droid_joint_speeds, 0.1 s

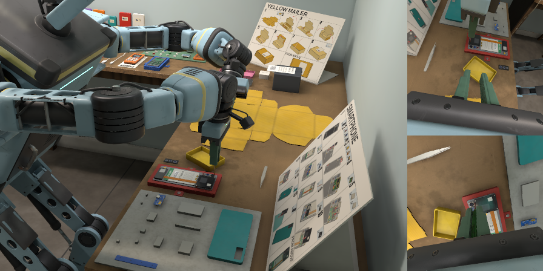R joints 128 6 -98 75 -82 84 -108, 547 17 79, 0 0 -100, -6 -100 0, 8. L joints 113 55 -79 97 -56 67 -59, 529 180 127, -4 -72 -70, -100 6 0, 20. Torso joints 347. Base. Camera 728 -940 676, -19 86 -48, 97 24 4

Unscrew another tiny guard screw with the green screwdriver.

[0.03, -0.06, -0.04, -0.10, 0.05, 0.00, 2.13, 1.00, 0.00, 0.00, 0.00, 0.00, 0.00, 0.00, 0.00, 0.82, 0.000, 0.000, 0.000, 0.00]
